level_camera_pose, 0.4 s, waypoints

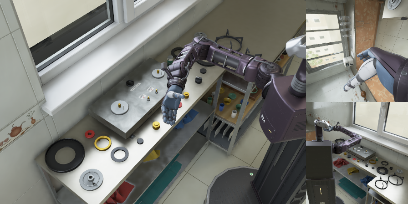R 73 818 714, 22 -42 -88, -54 70 -47, 81, tips 13 -10 103, 18 89 104, 3 90 105, -11 90 102, -24 88 86. Base. Camera 1232, 0 74 67, 100 0 0
R518704428522458412446570453081t500500500i500500500m500500500r500500500l500500500 B500500500

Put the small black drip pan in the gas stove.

R491695462437425480493531405081
